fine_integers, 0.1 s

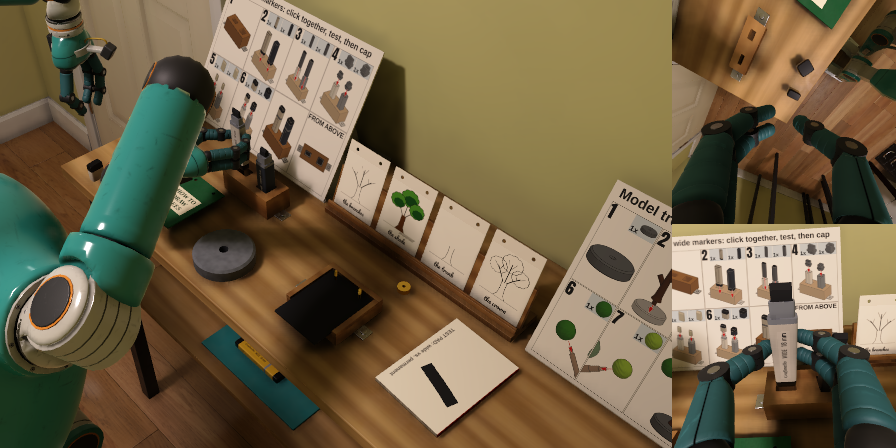R 556 88 125, 99 0 -14, 0 -100 0, 21, tips 0 -19 145, 12 19 146, -12 19 146. L 396 325 164, 1 0 -100, -87 -49 -1, 19, tips 0 19 146, 12 -17 147, -12 -17 146. Base. Camera -109 -860 980, 51 53 -68, 72 -69 1
55555,8760,12544,23705,-20,20554,2143,0,-1938,14459,1152,1918,14582,-1151,1911,14608,39644,32499,16395,-27084,15899,-173,1886,0,1864,14566,1151,-1734,14650,-1152,-1731,14642,0,0,0

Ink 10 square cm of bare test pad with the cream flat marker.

55697,8754,12445,23662,-123,20516,663,0,967,13005,1152,-376,13683,-1151,-429,13567,39655,32516,16383,-27084,15898,-174,1863,0,1871,14588,1151,-1744,14645,-1152,-1696,14652,5,-3,1
